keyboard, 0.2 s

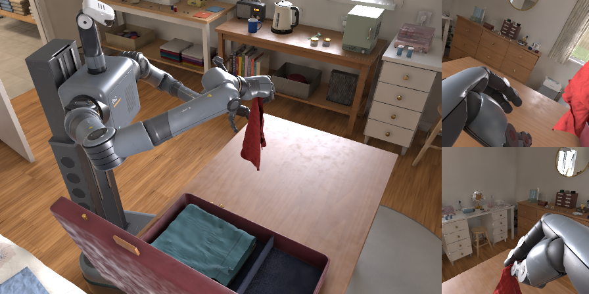R 123 596 1038, 22 74 64, 97 -26 -4, 0, tips 13 46 121, 24 48 124, 6 53 127, -13 48 121. L 74 857 1210, 12 46 -88, -99 10 -8, 40, tips 17 -19 124, 26 -75 125, 6 -75 124, -15 -75 121. Base. Camera 1054, -1 62 79, 100 2 0

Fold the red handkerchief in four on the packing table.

R> r3 e4 L> d2 f12 s5 k2 q1
